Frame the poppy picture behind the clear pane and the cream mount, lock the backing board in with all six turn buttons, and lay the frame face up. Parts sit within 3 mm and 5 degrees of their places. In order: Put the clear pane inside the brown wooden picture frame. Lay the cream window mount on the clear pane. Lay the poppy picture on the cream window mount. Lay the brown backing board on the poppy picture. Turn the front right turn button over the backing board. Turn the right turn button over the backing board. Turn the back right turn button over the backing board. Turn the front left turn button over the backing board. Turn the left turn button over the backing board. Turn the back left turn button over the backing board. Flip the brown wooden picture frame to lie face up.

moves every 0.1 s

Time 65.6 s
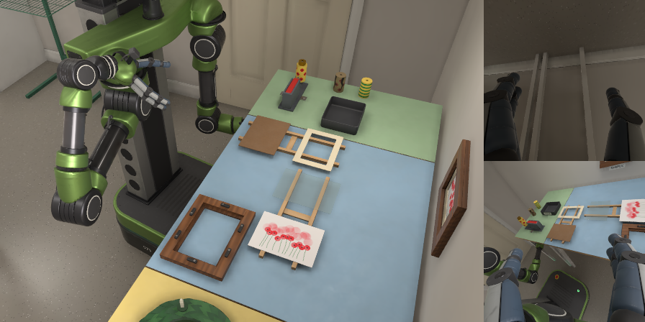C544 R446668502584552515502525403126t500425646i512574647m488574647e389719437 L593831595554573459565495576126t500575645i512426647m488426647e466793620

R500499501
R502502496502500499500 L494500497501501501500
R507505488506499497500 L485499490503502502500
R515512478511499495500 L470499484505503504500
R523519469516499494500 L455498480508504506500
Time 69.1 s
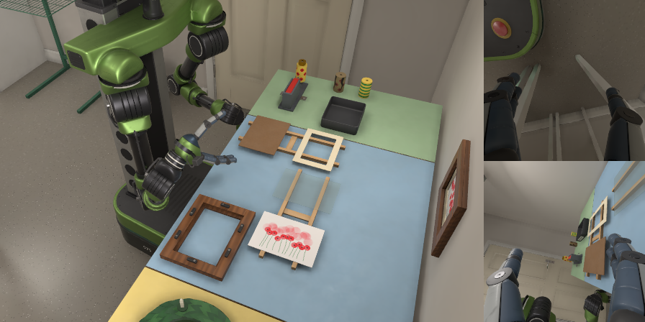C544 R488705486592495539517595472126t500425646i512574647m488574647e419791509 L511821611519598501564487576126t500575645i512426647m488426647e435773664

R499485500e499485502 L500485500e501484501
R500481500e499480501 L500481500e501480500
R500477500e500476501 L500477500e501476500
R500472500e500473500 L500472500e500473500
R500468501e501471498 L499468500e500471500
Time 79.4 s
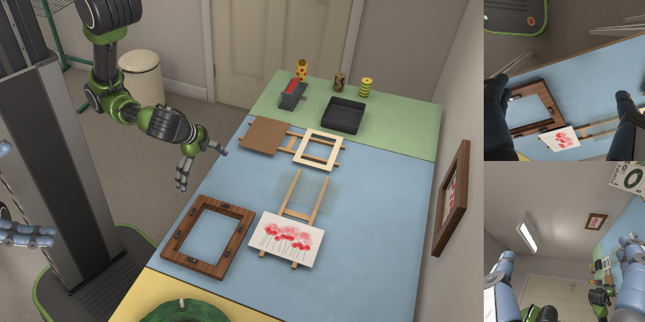C544 R419623357598492516511598486126t500417641i512583641m488583641e348701406 L474724472515599501570489570126t500585640i512415640m488415640e396691524

R538552504523502502500t500502501i500499501m500499501 L573492493503485509500t500489505i500510505m500510505
R538555509523502504500t500501501i500499501m500499501 L575497495502486509500t500495503i500506504m500506504
R537555513523502504500t500514506i500490505m500490505 L576501495501486509500t500490505i500509504m500509504
R535555517523502505500t500499500i500498501m500498501 L576503495501487509500t500503499i500499500m500499500
R533554519523502505500t500502501i500497501m500497501 L575503495500487508500t500499501i500503502m500503502
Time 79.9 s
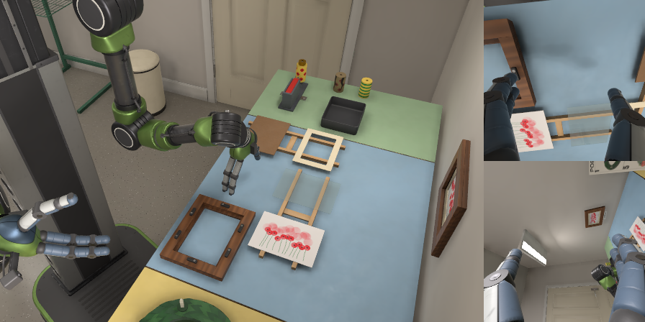C544 R435644360599491511507598518126t500422644i512578644m488578644e340700424 L504724468500600505557496582126t500579643i512422644m488422644e421701493

R531553520523503506500t500496499i500500501m500500501 L575503496500487507500t500502499i500499500m500499500
R529551519522503507500i500499501m500499501 L574504496501487507500
R526547517522503508500 L574505497501489506500
R524544515522503508500 L573508497502491506500
R522539512521503508500 L570512497502494505500
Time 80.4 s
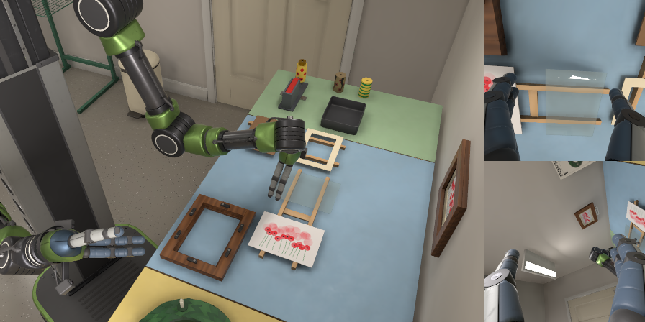C544 R447664367600496505501588547126t500421643i512578644m488578644e329698429 L533727466489599506543500590126t500579643i512422644m488422644e452696480

R519534510519503508500 L563515497502496505500
R514526507516502507500 L551516496
R510518505511501506500 L536514497501500502500
L519509498
R501504502
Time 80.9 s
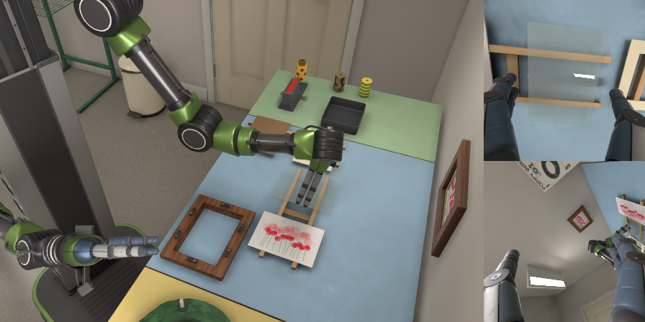C544 R452672369600503503496578562126t500421643i512578644m488578644e326698428 L550732464484598507541500591126t500579643i512422644m488422644e471686474

R499501501501500500500
hold
R499499501
hold
hold
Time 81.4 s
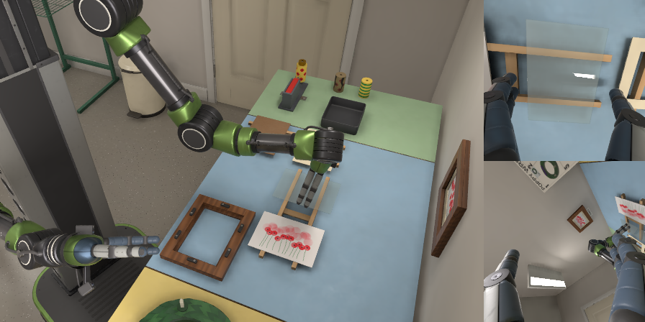C544 R452673369600503503496578563126t500421643i512578644m488578644e326698428 L551733464484598508541500591126t500579643i512422644m488422644e472686474

hold
L499499500
hold
R498499500
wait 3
L498505499t500502499i500501500m500501500
L497511499t500499501i500503502m500503502
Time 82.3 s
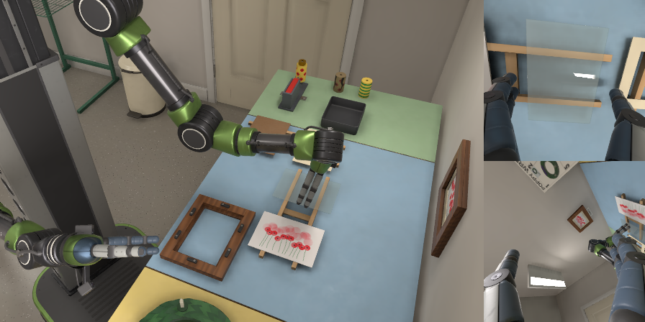C544 R452673369600503503496578563126t500421643i512578644m488578644e326698428 L551733464484598508541500591126t500579643i512422644m488422644e472686474

L497516499t500499501i500501501m500501501
L498516499t500499501i500502501m500502501
L498512500t500494502i500506502m500506502
L499507500t500495502i500506501m500506501
hold
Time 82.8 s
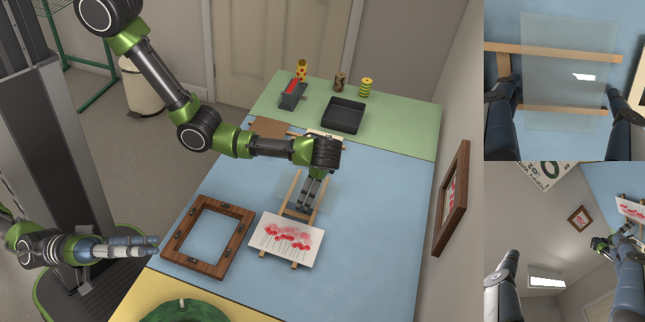C544 R452673369600503503496578563126t500421643i512578644m488578644e326698428 L550738464484598508541500591126t500576644i512427646m488427646e471686474

L499501500t500493501i500505500m500505500
Li500505500m500505500
Lt500499500i500501500m500501500
Lt500496502i500504501m500503501
Lt500491504i500507503m500507503
Lt500487504i500510503m500510503
hold
